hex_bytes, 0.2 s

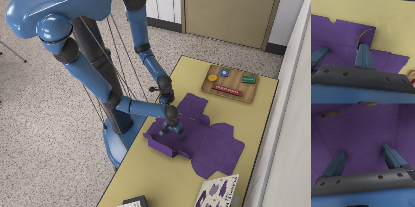R -47 1414 788, 0 100 0, -85 0 53, 94. L -75 1359 950, 0 100 -1, 52 1 85, 0. Base. Camera 2189, -9 81 58, 99 11 0

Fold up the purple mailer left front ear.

80080080080080080001380C72B8E5800800800FFF800800800
